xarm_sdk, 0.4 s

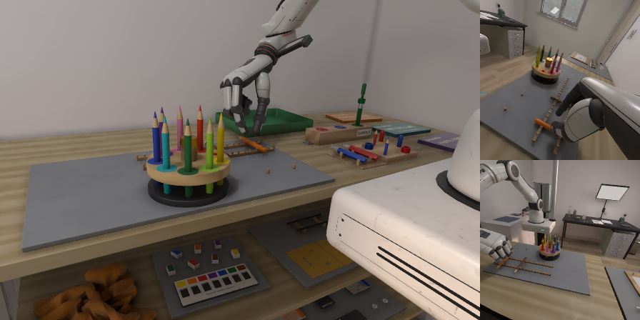R 603 20 69, -28 6 -96, -5 100 7, 4, tips 22 48 176, 23 85 178, 9 61 105, -14 57 94, -30 55 84. Base. Camera -51 464 273, 79 -50 -35, -52 -85 4
arm.set_servo_cartesian([603.1, 20.4, 68.6, 175.6, -16.0, -176.2])
arm.set_gripper_position(24)
arm.move_thumb(21.8, 48.2, 176.5)
arm.move_index(22.7, 85.2, 177.8)
arm.move_middle(8.9, 61.3, 105.0)
arm.move_ring(-13.8, 57.2, 93.5)
arm.move_little(-30.1, 55.1, 84.5)
base.move(0.0, 0.0, 0.0)

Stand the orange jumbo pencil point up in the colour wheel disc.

arm.set_servo_cartesian([617.6, 8.4, 58.9, 180.0, -20.8, -181.2])
arm.set_gripper_position(22)
arm.move_thumb(21.9, 48.5, 176.5)
arm.move_index(22.6, 85.4, 177.8)
arm.move_middle(9.0, 61.4, 104.8)
arm.move_ring(-13.9, 57.4, 93.0)
arm.move_little(-30.1, 55.5, 84.2)
base.move(-0.1, 0.0, 0.0)
